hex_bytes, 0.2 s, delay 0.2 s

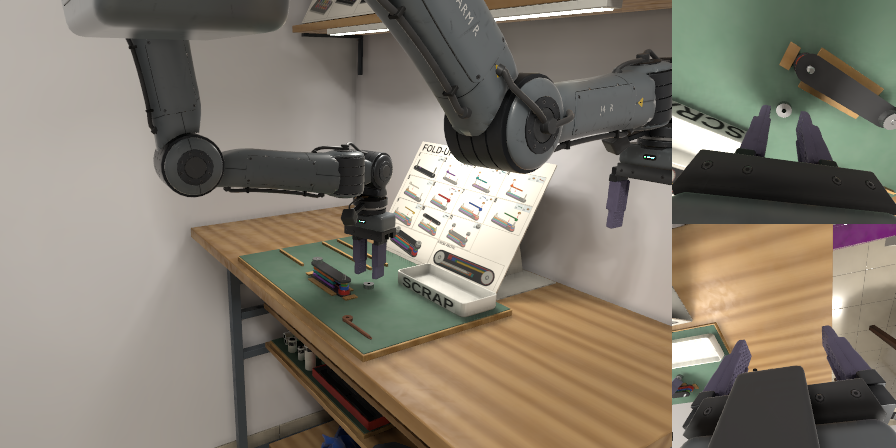R 466 228 780, 0 100 0, 51 0 -86, 94. L 69 398 1051, 0 100 -1, -75 1 66, 35. Base. Camera 452, 0 28 96, 100 0 0

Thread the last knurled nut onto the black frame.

8008008008008008000008007FF88E800800800A15800800800
